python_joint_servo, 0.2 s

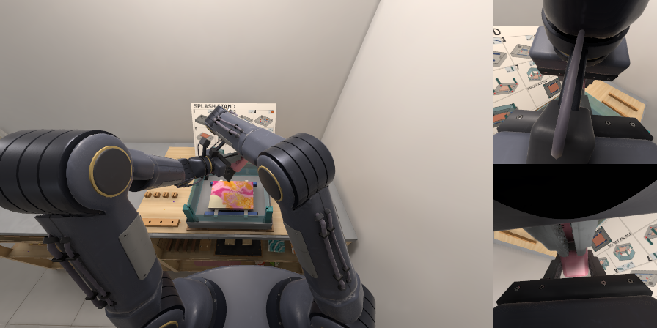R joints -54 52 -29 68 -25 73 -90, 550 -5 264, 31 -39 -87, 77 63 0, 44. L joints -45 28 -48 120 111 51 -140, 514 38 279, 62 -73 -30, -76 -65 1, 10. Torso joints 577. Base. Head 0 47. Camera 53 1 731, 68 0 -73, 0 -100 0
right.servo_j([-0.934, 0.903, -0.504, 1.188, -0.440, 1.275, -1.575])
right.gripper.move(0.044)
left.servo_j([-0.778, 0.491, -0.838, 2.101, 1.944, 0.897, -2.449])
left.gripper.move(0.010)
torso.move(0.577)
base.move(0.000, 0.000, 0.000)
head.move(-0.001, 0.820)

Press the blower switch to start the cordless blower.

right.servo_j([-0.932, 0.898, -0.504, 1.186, -0.436, 1.277, -1.574])
right.gripper.move(0.034)
left.servo_j([-0.767, 0.489, -0.842, 2.121, 1.948, 0.907, -2.465])
left.gripper.move(0.000)
